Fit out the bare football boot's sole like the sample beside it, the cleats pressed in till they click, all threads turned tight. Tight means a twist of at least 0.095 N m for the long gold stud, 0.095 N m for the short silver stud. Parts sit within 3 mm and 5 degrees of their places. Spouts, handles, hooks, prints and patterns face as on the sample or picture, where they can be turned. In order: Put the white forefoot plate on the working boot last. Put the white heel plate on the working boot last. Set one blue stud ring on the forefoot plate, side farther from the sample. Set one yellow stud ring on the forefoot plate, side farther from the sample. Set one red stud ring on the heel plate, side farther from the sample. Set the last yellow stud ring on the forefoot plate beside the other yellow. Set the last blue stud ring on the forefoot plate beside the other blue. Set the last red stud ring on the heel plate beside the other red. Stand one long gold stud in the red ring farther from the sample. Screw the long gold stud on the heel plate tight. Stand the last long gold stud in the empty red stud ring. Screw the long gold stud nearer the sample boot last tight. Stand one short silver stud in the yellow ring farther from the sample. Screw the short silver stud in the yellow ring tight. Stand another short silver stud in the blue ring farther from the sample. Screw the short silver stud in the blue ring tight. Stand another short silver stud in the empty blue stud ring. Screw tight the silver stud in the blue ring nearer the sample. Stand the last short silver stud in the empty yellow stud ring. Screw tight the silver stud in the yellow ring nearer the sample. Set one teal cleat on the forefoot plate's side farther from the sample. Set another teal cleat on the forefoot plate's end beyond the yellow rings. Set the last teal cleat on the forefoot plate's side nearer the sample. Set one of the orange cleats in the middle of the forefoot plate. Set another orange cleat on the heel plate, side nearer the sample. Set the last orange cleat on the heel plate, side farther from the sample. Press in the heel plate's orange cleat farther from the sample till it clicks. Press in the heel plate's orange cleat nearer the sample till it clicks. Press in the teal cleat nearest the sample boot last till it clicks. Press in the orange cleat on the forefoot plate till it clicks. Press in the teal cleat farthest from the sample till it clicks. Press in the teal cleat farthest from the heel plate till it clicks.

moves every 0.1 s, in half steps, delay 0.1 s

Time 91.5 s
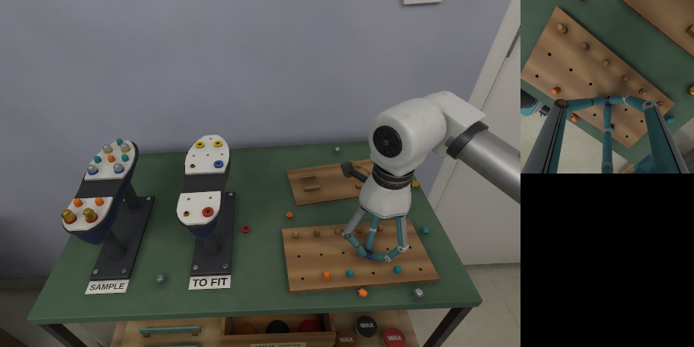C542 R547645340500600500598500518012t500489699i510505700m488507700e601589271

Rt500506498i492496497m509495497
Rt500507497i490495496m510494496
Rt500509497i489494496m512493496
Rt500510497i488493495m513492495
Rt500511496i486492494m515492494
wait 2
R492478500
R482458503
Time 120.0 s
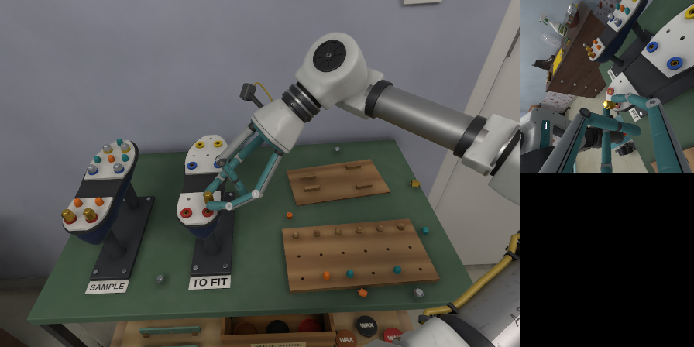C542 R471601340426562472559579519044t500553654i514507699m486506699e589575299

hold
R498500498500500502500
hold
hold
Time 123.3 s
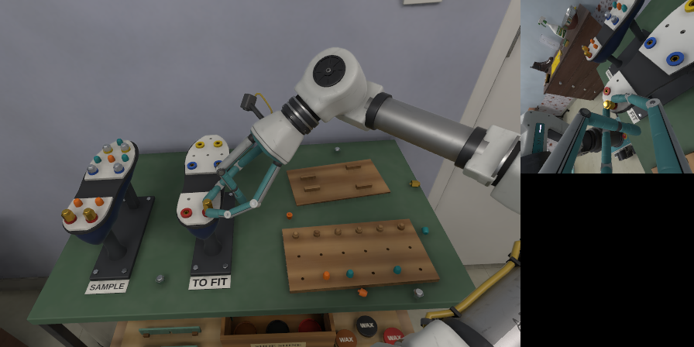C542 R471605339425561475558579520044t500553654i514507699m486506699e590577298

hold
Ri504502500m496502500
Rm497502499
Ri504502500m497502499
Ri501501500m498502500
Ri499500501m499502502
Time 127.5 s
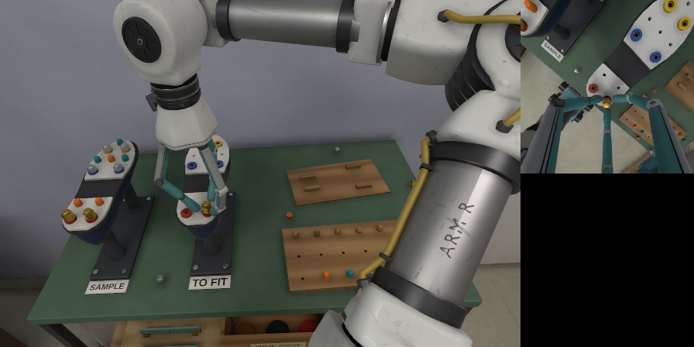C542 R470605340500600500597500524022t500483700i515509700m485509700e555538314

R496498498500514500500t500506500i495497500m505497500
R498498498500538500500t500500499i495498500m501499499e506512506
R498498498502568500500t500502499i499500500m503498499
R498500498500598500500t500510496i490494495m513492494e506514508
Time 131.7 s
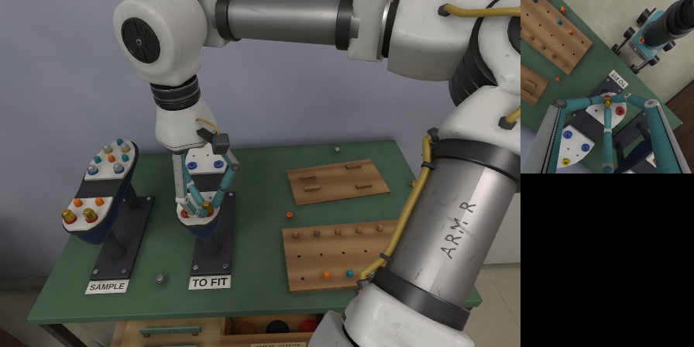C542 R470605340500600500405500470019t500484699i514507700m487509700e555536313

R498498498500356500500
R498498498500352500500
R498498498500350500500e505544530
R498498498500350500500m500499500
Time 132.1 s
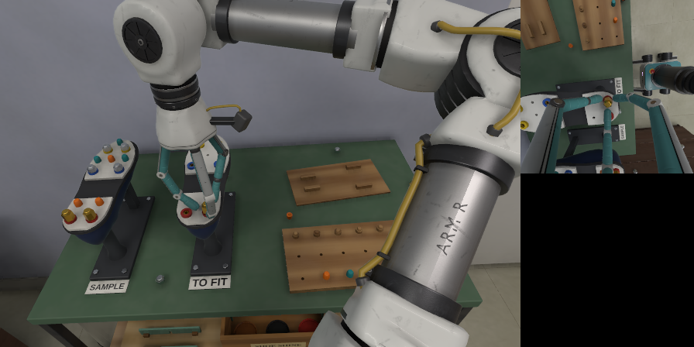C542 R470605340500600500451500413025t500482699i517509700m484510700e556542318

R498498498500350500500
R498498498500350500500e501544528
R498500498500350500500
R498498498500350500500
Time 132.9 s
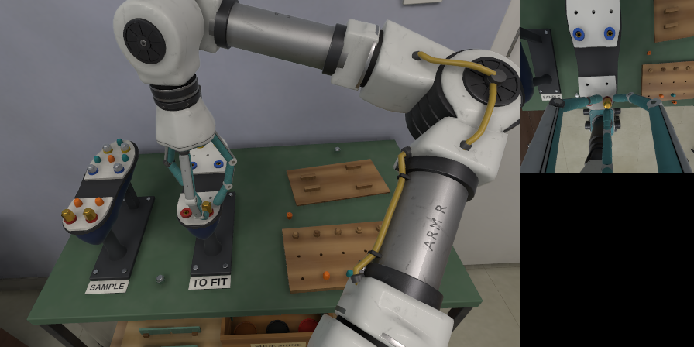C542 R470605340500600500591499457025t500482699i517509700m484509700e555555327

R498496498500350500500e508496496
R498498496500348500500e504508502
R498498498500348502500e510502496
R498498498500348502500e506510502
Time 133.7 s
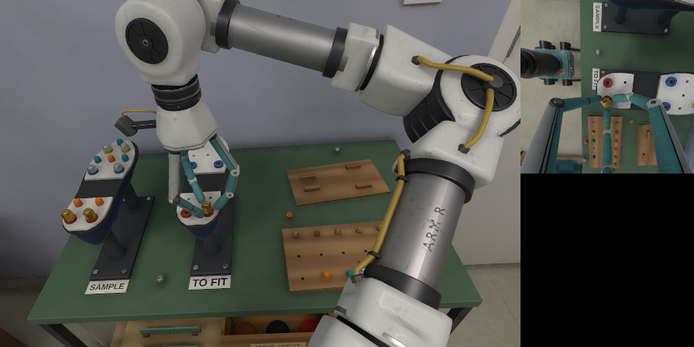C542 R470605340500600500535500594025t500482699i517509700m484509700e555556328

R498496496500360500500
R498498498500376500500e500516508
R498500498500416500500
R498500500500454500500
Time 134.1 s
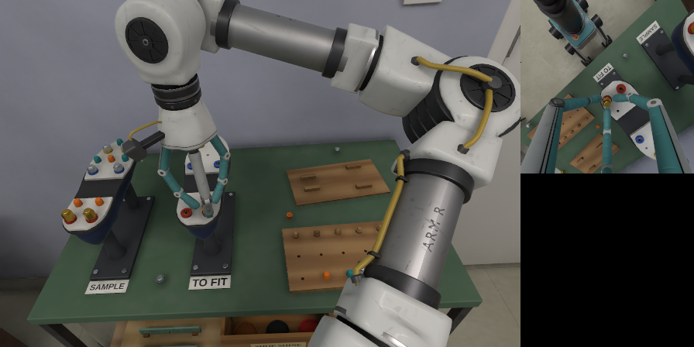C542 R470605339500600500459500591025t500482699i517509700m484509700e555557328

hold
hold
hold
Ri499500500m502499500
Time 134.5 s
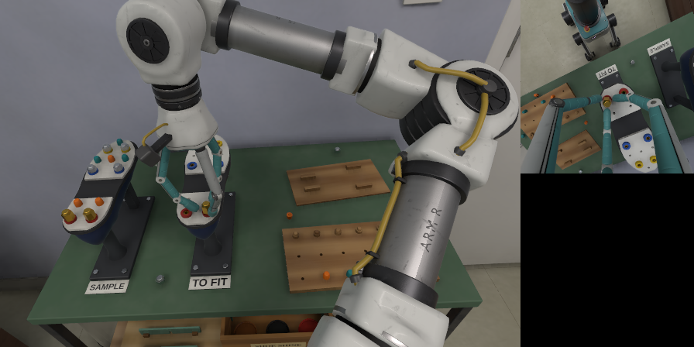C542 R470605340500600500442500581025t500482699i517509700m484509700e555558329

R496498498500504500500t500505500i495497500m505497500
R496498496500506500500m505497500
R496498496500508500500t500505500i495497500m505497500
R498498498500514500500t500500499i495497500m505497500
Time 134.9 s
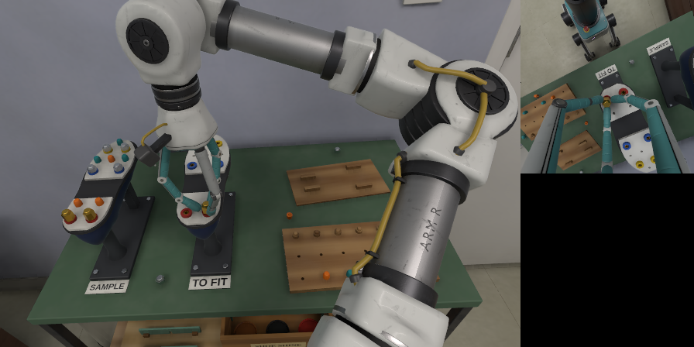C542 R470605339500600499443500582015t500485700i512507700m488506700e554558329

R498498498500540500500i495497500m501499500
R498498498500572500500t500506499i494497498m507496497e508484488
R498498496500604498500t500514496i485492493m516491493
R498498496500626498500t500518494i480489490m521488490e509470478
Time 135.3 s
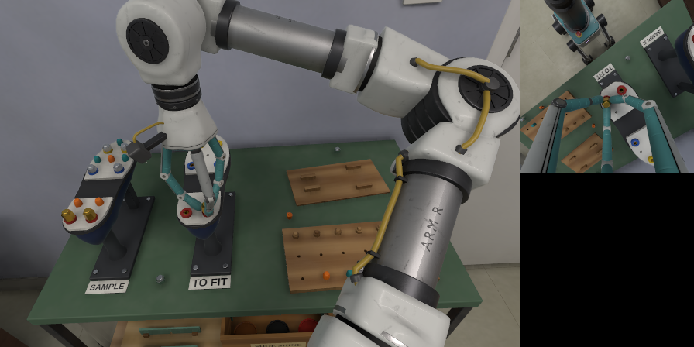C542 R470605340499600499464500593012t500486699i510506700m490506700e555557328

R496498498500638500500t500516494
R496496498502644500500m521487490e507462472
R496496498502646500500t500517494i479487490m523486489
R496496498502646500500t500519493i477485488m526485487e507462470
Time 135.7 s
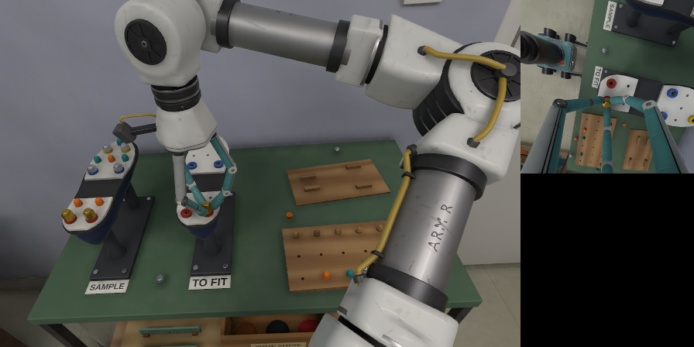C542 R470606339500600500537500593010t500488699i509506699m490506700e555552325

R496498498500646500500t500521492i474483486m529483485
R496496498500646500500e503464472
R496496498500646500500
R496496498500646500500e503462468
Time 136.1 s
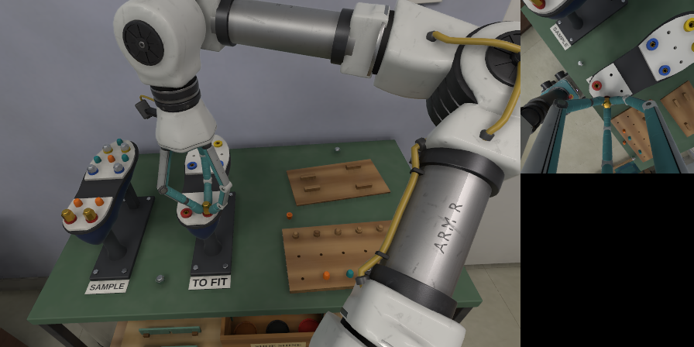C542 R470606339500600500593500538010t500488699i509506699m490506700e556545320

R496496498502644500500
R496496498502644500500
R496498500502644500500e501482484
R496498500500646500500e504498496
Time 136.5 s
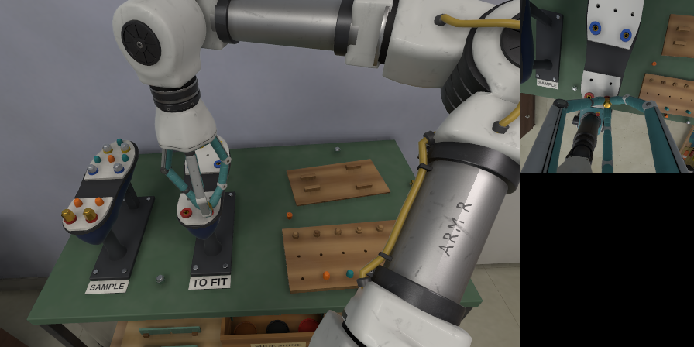C542 R470606339500600500592500460010t500489699i509506699m490506700e555539315

R496498500500646500500e502502500
R496498500500646500500e504506502
R496496500500646500500e504502498
R496498500500646500500e502508504
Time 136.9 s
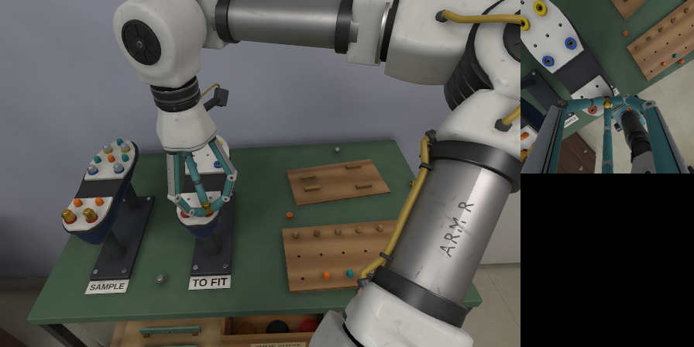C542 R470606339500600499535499407010t500489699i510506699m491506700e555537314

R496498500500646500500
R496498500500646500500e502508504
R496496500502646498500t500520493m527481486e502504502
R496498500500644498500e508512506
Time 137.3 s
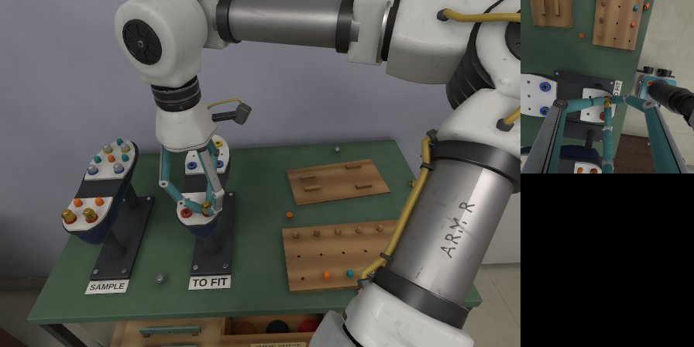C542 R470606339500600499457499410010t500488699i510506699m491506700e555537314

R496498500500636500500
R498498500500622500500t500520492i472484485
R498498500500586500500
hold
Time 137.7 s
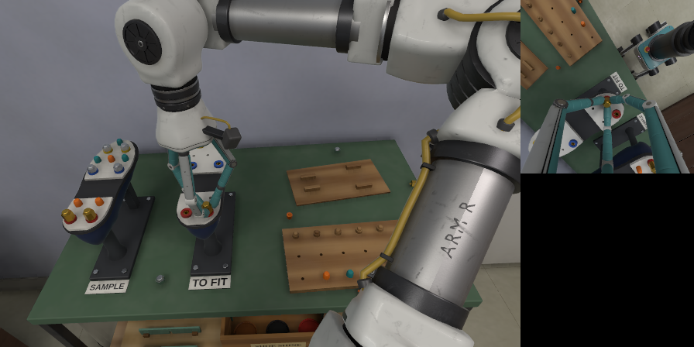C542 R470606339500600499408499461010t500488699i510505699m491506700e555537314

hold
hold
hold
hold
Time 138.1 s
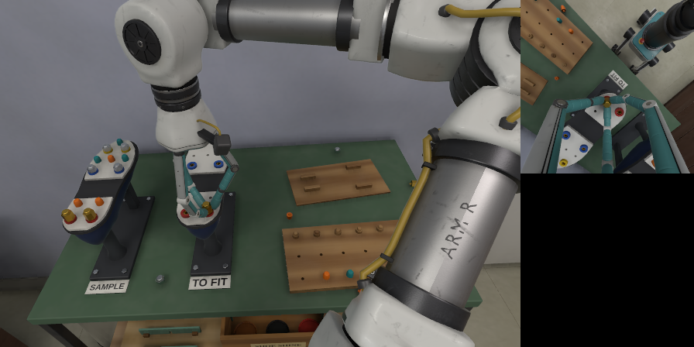C542 R470606339500600499403499474010t500488699i510505699m491505700e555535313

R498496500502496500500t500510497i485492494m514491494
R498496500502494500500t500501500i500500501m500500501
R498498500502490500500t500499500i501500500m499500500
R498498500500484500500t500499500i501500500m499500500
R498498498500458500500t500498499i501500499m499501499
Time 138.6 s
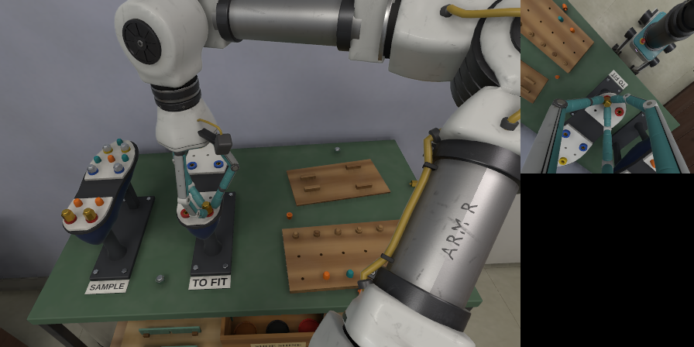C542 R470606339500600500404499471014t500486699i512507700m490507700e555535312

R498498498500426498500t500498499i501501499m498501499
R498498498500392498500t500495500i504502499m494503499
R498498498500368498500t500497501e507540530
R496498498500356500500
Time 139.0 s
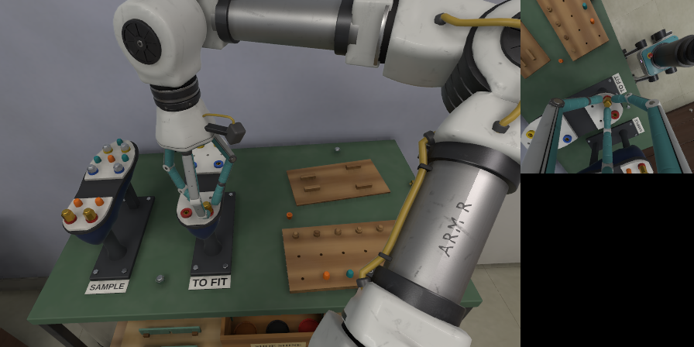C542 R470606339500600500424500436022t500482699i515508699m486509699e555539315

R498498498500352500500
R498498498500350500500e505542528
R498498498500350500500
R498498498500350500500
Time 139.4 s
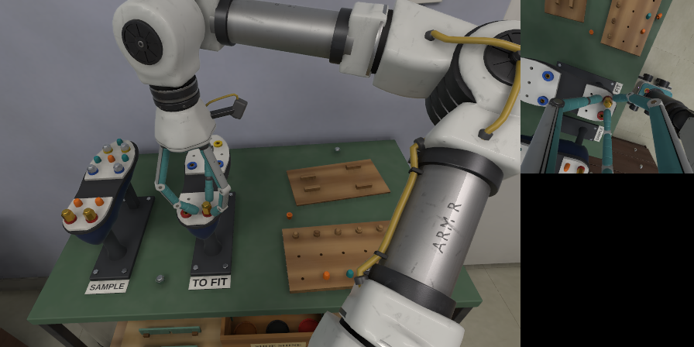C542 R470606340500600500494500400025t500482699i517509699m483510699e555545320

R498498496500350500500
R498500498500350500500e501544526
R498498498500350500500
R498498498500350500500
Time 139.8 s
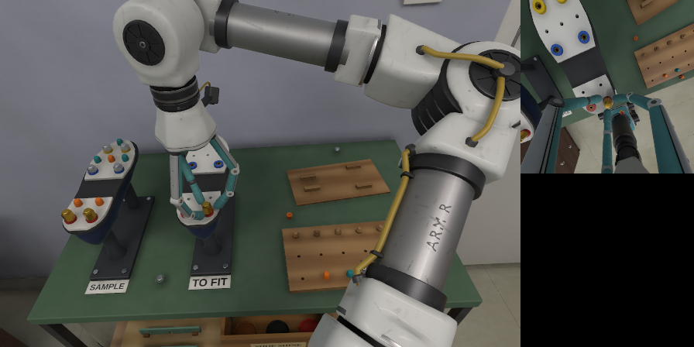C542 R470606339500600500569500428025t500482699i517509699m483510699e555552325

R498498498500350500500e502526514
R498498498500350500500e502518508
R498496498500350500500e504508502
R498496496500350500500e506504496
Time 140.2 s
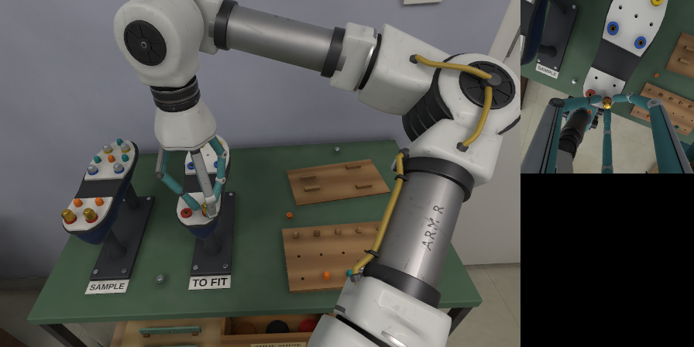C542 R470606340500600500600500502025t500482699i517509699m483510699e554556327

R498500498500350500500
R498498498500350500500e506504498
R498498496500348502500e506512502
R498498498500348500500e506498496
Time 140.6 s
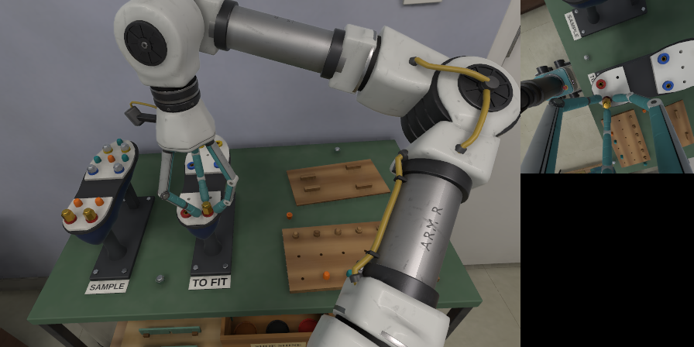C542 R470606339500600500567500575025t500482699i517509699m483510699e554557328

R498500498500348500500e504510502
R498498500500350500500e502502500
R496496498500352500500e504510502
R498498498500360500500e500512506
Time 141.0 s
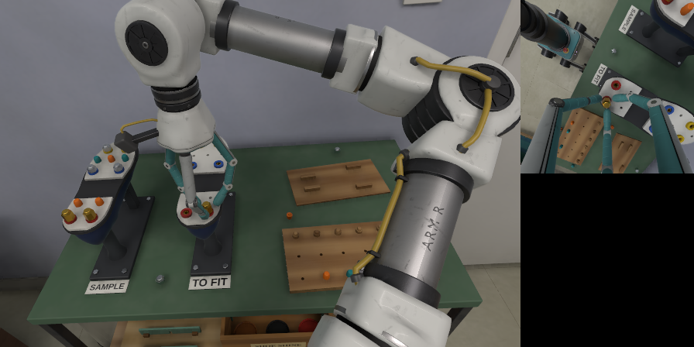C542 R470606339500600500490500599025t500482699i517509699m483510699e555557328

R498498498500374500500
R498498498500412500500
R498496498500450500500
hold
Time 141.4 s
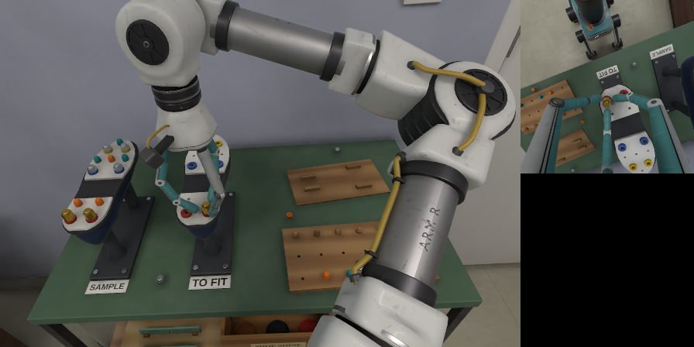C542 R470606339499600500433500574025t500482699i517509699m483510699e554559329

hold
hold
hold
R498498496500504500500t500505500i496498500m503498500
R498498496500506500500
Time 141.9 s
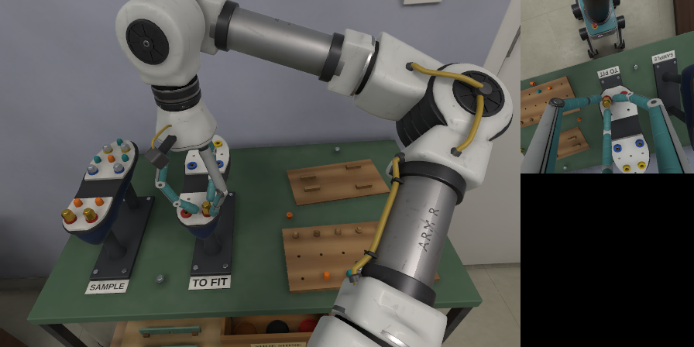C542 R470606340500600500429500570025t500482699i516509699m483510699e554559329

R498498496500508500500t500505500i496498500m503498500
R498498498500514500500t500501500i496498500m503498500
R498498498500542500500t500499500i496498500m503498500e506488490
R496498498500574500500i496498500m503498500
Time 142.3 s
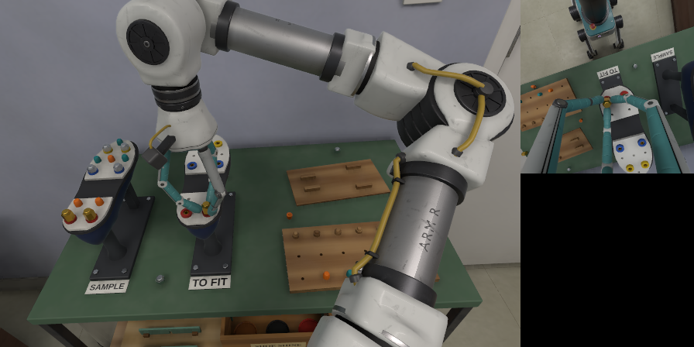C542 R470606339499600499433500574015t500486700i512506699m488507699e554559329

R498498498500608500500i500501500m504498500
R498498496500630500500t500502499i498499499m501500499e511472476
R498498498500642500500t500510497i489494496m510494496
R498498498500648498500t500515495i481490492m518490492e507460472
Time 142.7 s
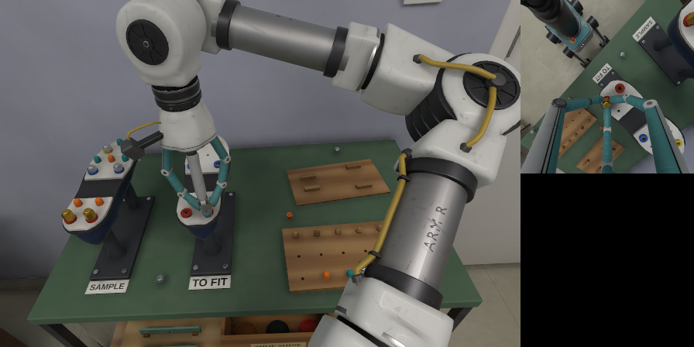C542 R470606339499600500484500599014t500486699i511506699m489507699e555555327

R498498498500650500500t500518493i476487489m523486489
R498498498500650500500t500519492i475485487m526485487
R498498498500650500500t500520492i473485487m527484487e507466472
R498496498500650500500
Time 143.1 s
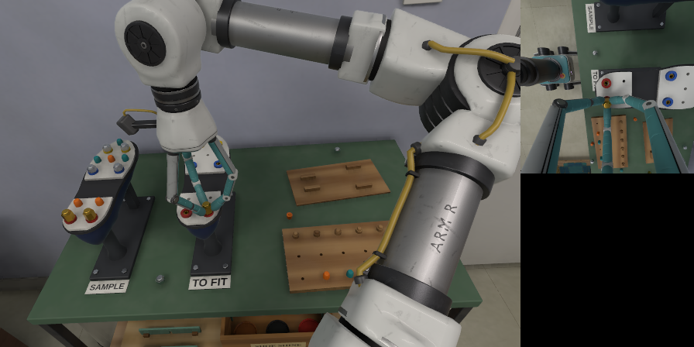C542 R470606339500600500561500579010t500488698i509505699m490506699e556549323

R496496498500650500500e501458468
R496496496500650500500
R496496498500650500500
R496496496500650500500
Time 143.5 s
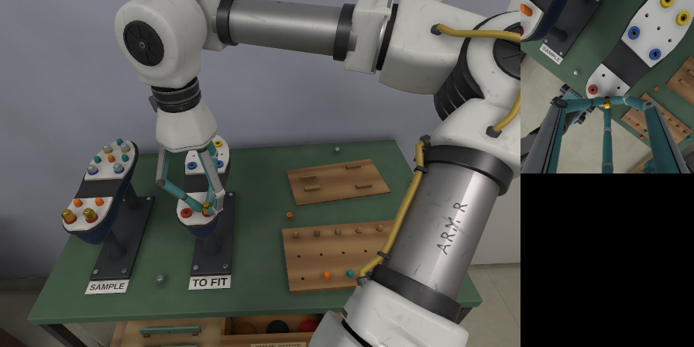C542 R470606339500600500600500509010t500489698i509506699m490507699e556542318

R496496498500650498500e499480484
R496496496500650498500
R496496498500650500500e498496496
R496496498500650500500e504504500
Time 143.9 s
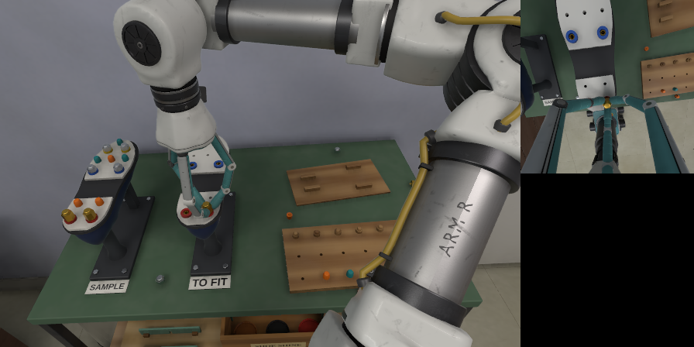C542 R470606339501600500574499433010t500489698i509506699m490507699e555538315

R496496498502650500500e504506502
R496496498500650500500e504510506
R496496498500650500500
R496496498500650500500e504506502
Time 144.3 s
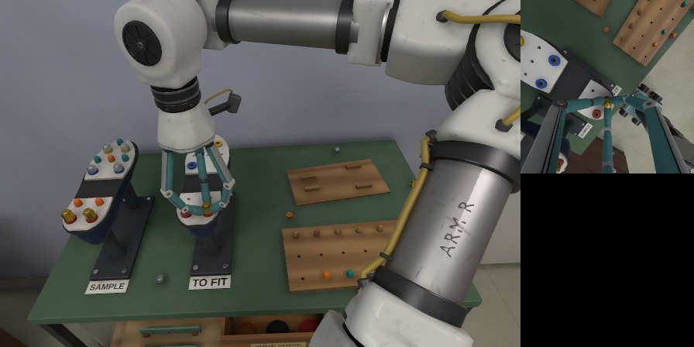C542 R470606339500600500501500400010t500489698i510505699m490507699e555537314

R496496498500650500500e504502498
R496496498500648498500t500518493i472485486m526484487e504510506
R496496500500642500500
R496496500500626500500e506510504
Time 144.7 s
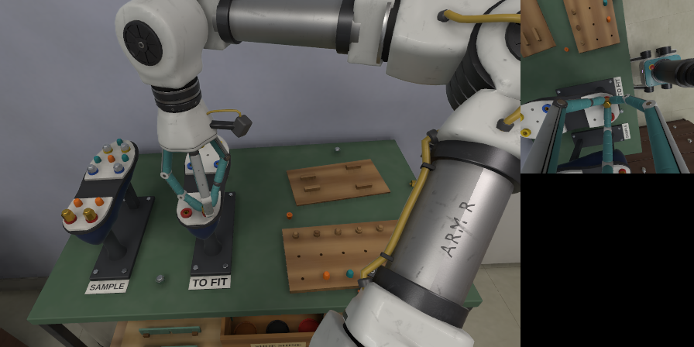C542 R470606339500600499428499431010t500488698i509505699m490506699e555537314

R496496500500588500500
R496496500500550500500
hold
Rt500519493i471486486m526485488
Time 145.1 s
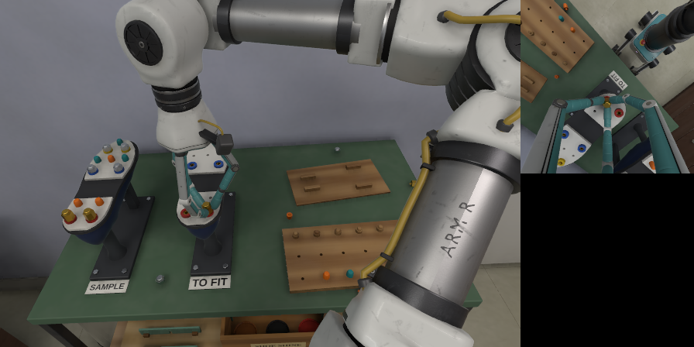C542 R470606339500600499404499472010t500488698i510505699m491506699e555537314

hold
hold
R496496500502496500500t500510497i485493494m513492495
R496496500502492500500t500500499i500500501m500499500
R496496500502490500500t500499500i501500500m499500500
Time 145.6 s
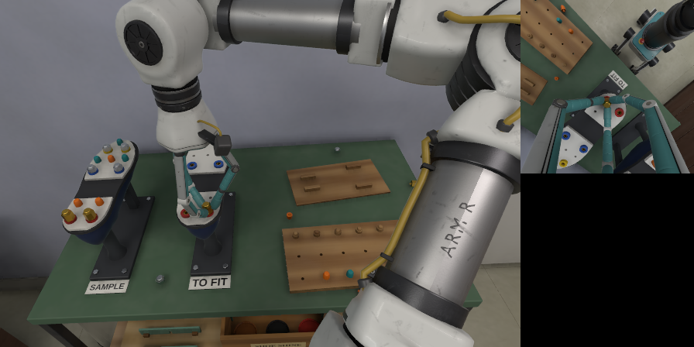C542 R470606339500600499404499474011t500488699i510505699m490506699e555537314

R498496500500484498500t500499500i501501500m499501500
R498498500500458498500t500499500i501501499m499501500
R498498498500424498500t500498499i501501499m498502499
R498498498500390500500i501501499
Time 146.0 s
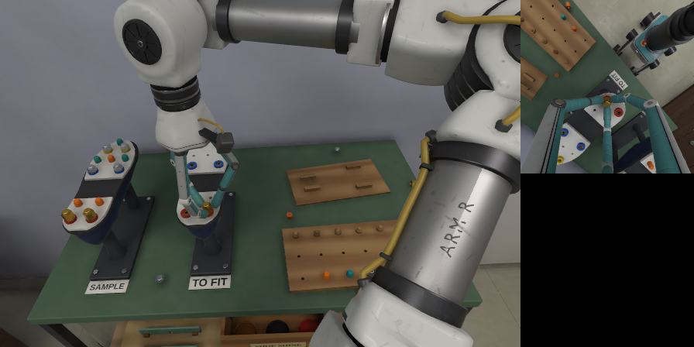C542 R470606339500600499406500465016t500485699i513506700m489507699e555538315

R498498498500368500500t500499500m498501500
R498498498500358500500i502501500
R498498498500352500500i502501501m498501501e505546530
R498498498500350500500i502501500
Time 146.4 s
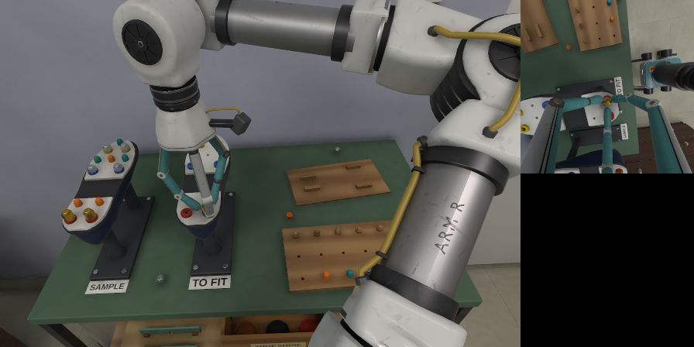C542 R470606339500600499446500416020t500483698i514508699m486508699e555544320

R498498496500350500500
R498498498500350500500t500499501m499500500e499542526
R498498498500350500500t500498501
R498498498500350500500m499500500
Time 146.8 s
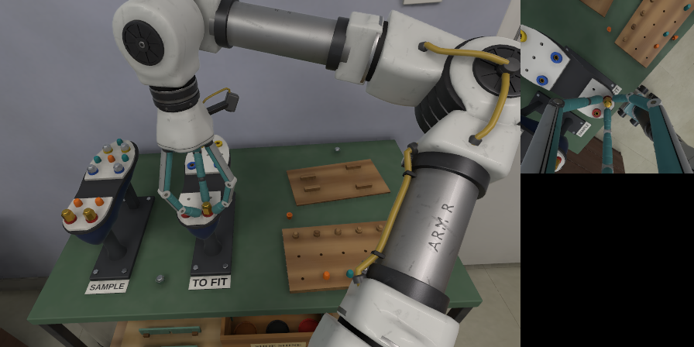C542 R470606339500600500525499403022t500483699i516509699m485509699e555551324

R498496498500350500500e499534518
R498498498500350500500e502520510
R498498498500350500500e504514504
R498498496500350500500e506506498
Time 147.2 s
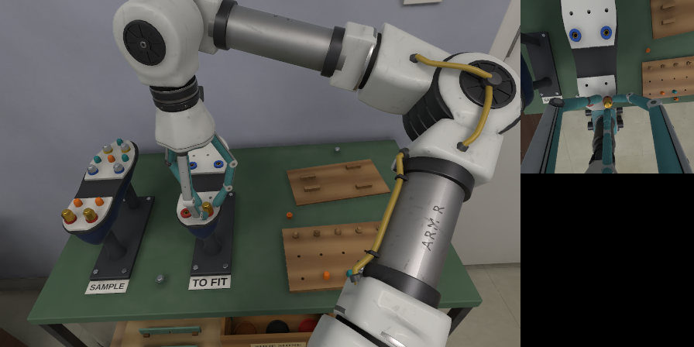C542 R470606339500600500588499453024t500482699i516509699m484509699e554556327

R498498498500348500500
R498498498500348502500e508506498
R498496498500350502500e506508500
R498498496500350500500e506498496
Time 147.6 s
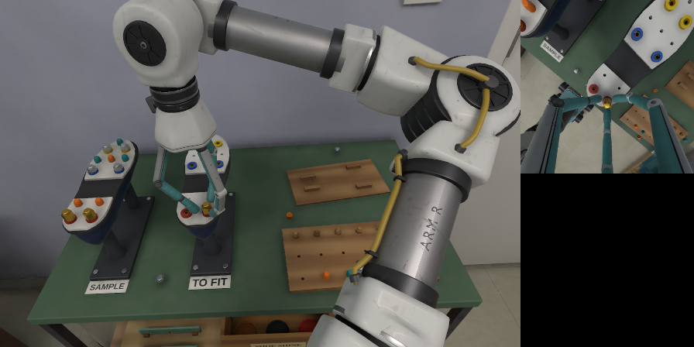C542 R470606339500600500594500533024t500482699i516509699m484509699e554557328

R498498496500350500500e506502496
R498500498500350500500e502510504
R498498498500350500500e504504500
R498498498500350500500e504514504
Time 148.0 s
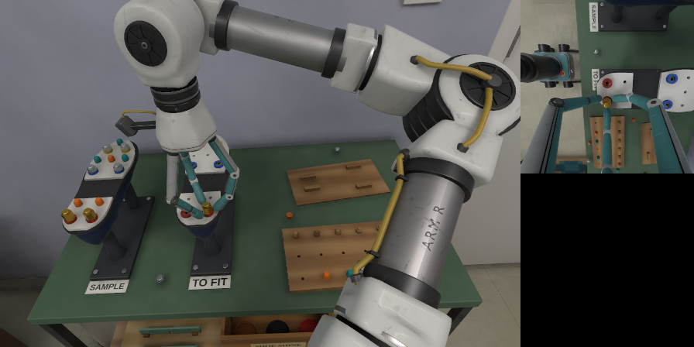C542 R470606339500600500540500592024t500482699i516509699m484509699e555556327

R498498500500350500500e504504500
R498496498500358500500e502510504
R498496498500374500500
R498496498500412500500e504518506
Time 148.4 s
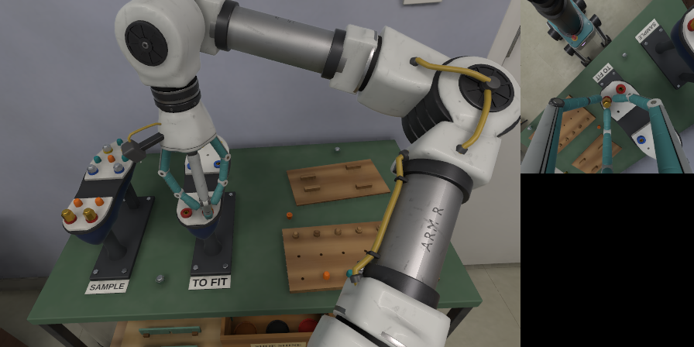C542 R470606339500600500460500592024t500482699i516509699m484509699e555557328

R498498498500450500500
hold
hold
hold
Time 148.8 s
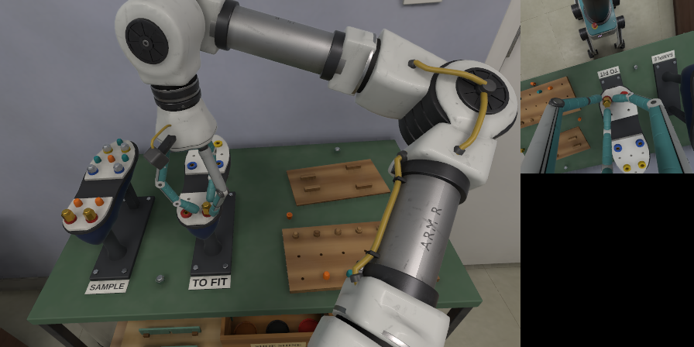C542 R470605339500600500429500570024t500482699i516509699m484509699e554558329

hold
R498498498500504500500t500504500i496498500m504498500
R496498500500506500500
R496498500500508500500t500505500m504498500
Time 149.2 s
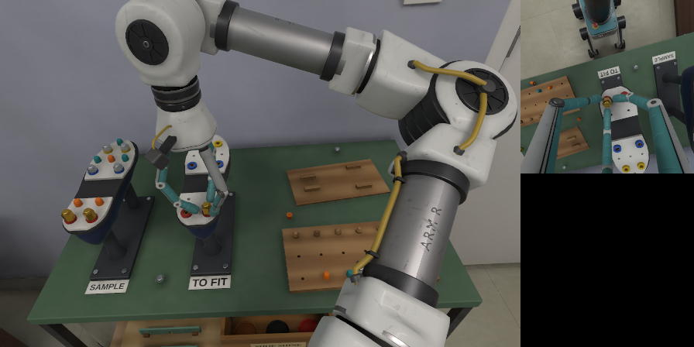C542 R470606339500600500428500570022t500483699i515509699m485509699e554558329

R498498500500514500500t500504500i497498500m504498500
R498498498500542500500t500499500i497498500m504498500
R498498498500574500500i496498500m504497500e510484486
R498498498500608500500t500507498i494497498m505496498
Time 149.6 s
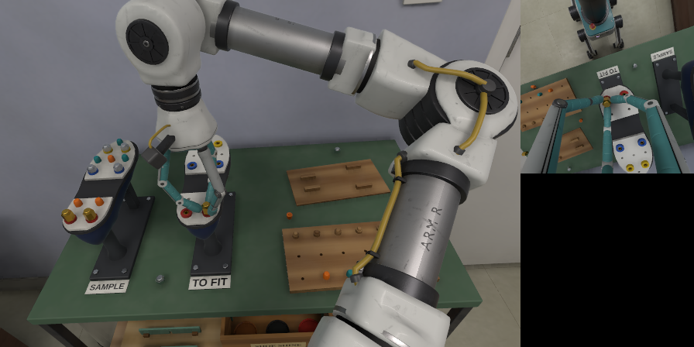C542 R470606340499600499435500576014t500485700i512506699m490507700e554558329

R498498496500630498500t500517495i485492494m515491493e511464474
R498498496500642500500t500523491i476486488m525486487
R496498498500648500500t500523491i475484487m527484486
R496498498502650500500t500521491e511466472
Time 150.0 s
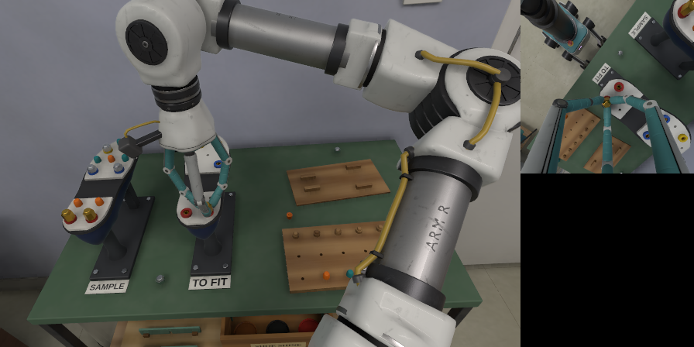C542 R470606339500600500493500600011t500488699i510506699m491506699e555553325

R496496500500650500500t500521492
R496496498500650500500e505462470
R496498500500650500500
R496496498502650500500e503460468
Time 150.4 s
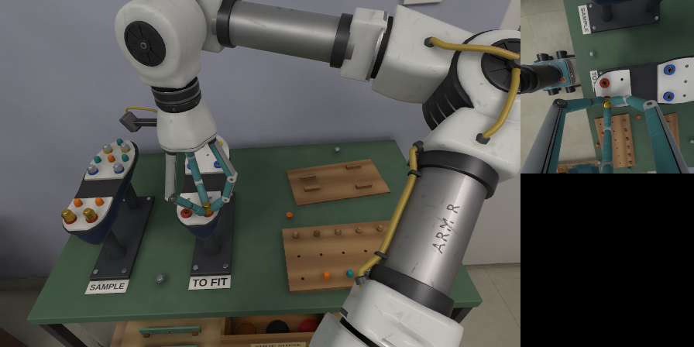C542 R470606339500600500568500573010t500488699i509506699m491506699e556547321

R496498498502650500500
R496496500500650500500e499460468
R496498500500650500500e499474478
R496498500500650500500e499482484
